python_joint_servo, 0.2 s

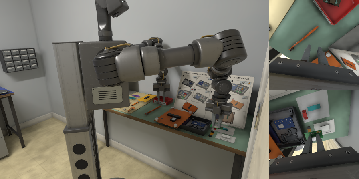R joints 100 10 -122 83 -61 12 -60, 571 -122 865, 1 0 -100, 70 -71 0, 15. L joints 99 34 -114 133 -71 -7 84, 385 230 882, 0 0 -100, 98 -20 0, 24. Torso joints 721. Base. Camera 83 -805 1299, 11 95 -30, 99 -13 -4
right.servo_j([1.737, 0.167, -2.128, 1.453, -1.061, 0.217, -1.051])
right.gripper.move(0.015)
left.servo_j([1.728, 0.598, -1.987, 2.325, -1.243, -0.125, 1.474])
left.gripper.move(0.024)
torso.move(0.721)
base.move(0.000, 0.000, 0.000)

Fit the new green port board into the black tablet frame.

right.servo_j([1.729, 0.137, -2.070, 1.581, -1.090, 0.155, -0.889])
right.gripper.move(0.000)
